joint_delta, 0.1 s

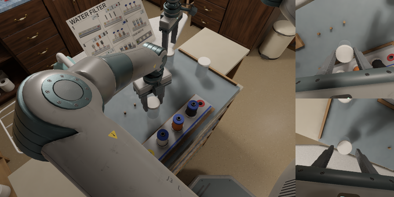R joints 101 31 -108 71 -77 81 -157, 739 -261 140, 0 0 -100, -24 97 0, 76. L joints 111 11 -123 98 -71 61 62, 582 11 103, 0 0 -100, -25 -97 0, 58. Torso joints 746. Base. Camera 304 285 738, 41 -37 -83, -70 -71 -3

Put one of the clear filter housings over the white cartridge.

R501501500502500501501500 L569515492539557501691495 T499 B500500500
